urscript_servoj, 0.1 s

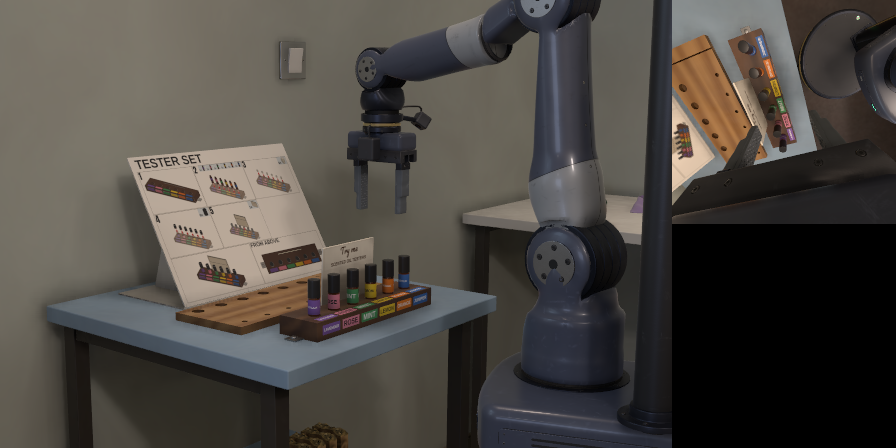R joints 24 12 90 0 78 85, 397 -150 1005, 0 0 -100, -94 33 0, 70. Torso joints 410. Base. Camera -87 1387 1240, 34 -93 -16, -94 -34 0
servoj([0.4180, 0.2071, 1.5720, 0.0000, 1.3584, 1.4921])
rq_move(93)
set_torso([0.410])
set_base([0.000, 0.000, 0.0000])

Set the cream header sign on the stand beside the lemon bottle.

halt
